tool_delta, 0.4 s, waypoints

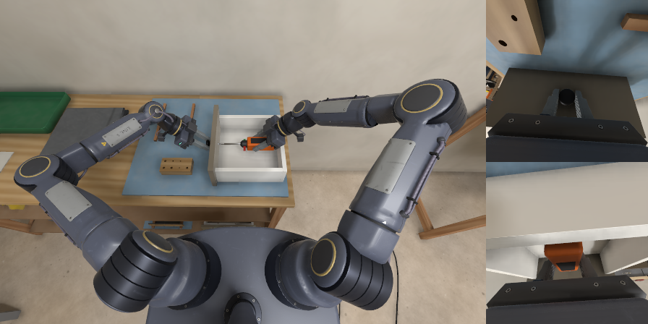R 51 661 466, -68 74 1, -1 1 -100, 42. L -141 664 468, 69 72 -2, 2 0 100, 30. Base. Head 0 60. Camera 746, 0 87 50, 100 0 0

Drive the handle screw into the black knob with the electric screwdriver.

R494502505499499500490 L494499505500498501470 B500500500
